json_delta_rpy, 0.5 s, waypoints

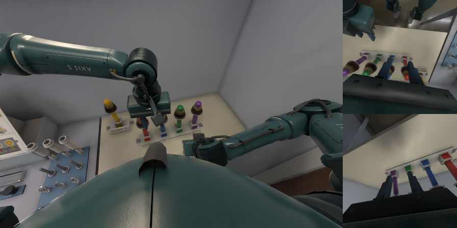R 330 -121 134, 56 0 -83, 0 100 0, 41. L 348 28 266, 0 0 -100, -5 100 0, 41. Base. Head -6 51. Camera 105 -7 618, 62 -6 -78, -10 -100 0

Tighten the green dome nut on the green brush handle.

{"right": {"position": {"x": -0.2, "y": 0.0, "z": -0.2}}, "left": {"position": {"x": -25.0, "y": 21.9, "z": -4.1}, "rotation": {"roll": 0.2, "pitch": 0.1, "yaw": 2.6}}, "base": {"forward": -0.1, "left": 0.0, "turn_left": 0.0}}
